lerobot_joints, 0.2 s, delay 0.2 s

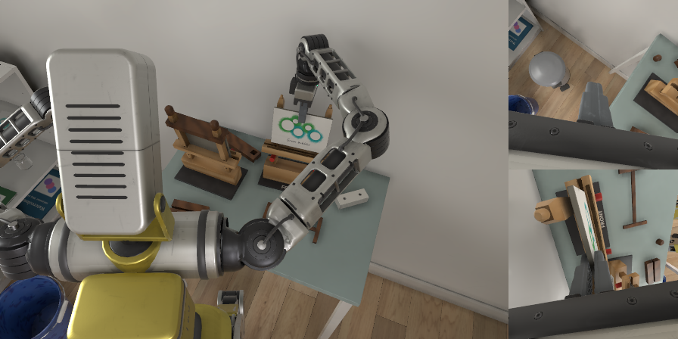R joints 118 49 -119 72 -66 96 127, 488 -352 273, -14 5 -99, -94 31 15, 5. L joints 68 57 -51 119 -116 96 51, 478 251 266, 49 0 -87, 0 -100 0, 0. Torso joints 393. Base. Camera -237 -212 1006, 59 0 -80, -2 -100 -1
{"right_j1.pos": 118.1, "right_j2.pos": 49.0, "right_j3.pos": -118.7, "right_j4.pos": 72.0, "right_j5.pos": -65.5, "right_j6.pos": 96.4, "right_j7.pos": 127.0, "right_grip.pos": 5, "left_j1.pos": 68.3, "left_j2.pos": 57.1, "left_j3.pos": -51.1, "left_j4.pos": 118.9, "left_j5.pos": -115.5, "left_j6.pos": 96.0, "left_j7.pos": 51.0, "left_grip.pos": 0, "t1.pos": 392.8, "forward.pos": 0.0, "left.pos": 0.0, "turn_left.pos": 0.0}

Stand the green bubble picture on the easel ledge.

{"right_j1.pos": 116.1, "right_j2.pos": 48.7, "right_j3.pos": -119.0, "right_j4.pos": 71.9, "right_j5.pos": -66.0, "right_j6.pos": 94.8, "right_j7.pos": 126.9, "right_grip.pos": 0, "left_j1.pos": 68.3, "left_j2.pos": 57.0, "left_j3.pos": -51.1, "left_j4.pos": 118.9, "left_j5.pos": -115.5, "left_j6.pos": 95.9, "left_j7.pos": 51.0, "left_grip.pos": 0, "t1.pos": 392.8, "forward.pos": -0.2, "left.pos": 0.0, "turn_left.pos": 0.0}
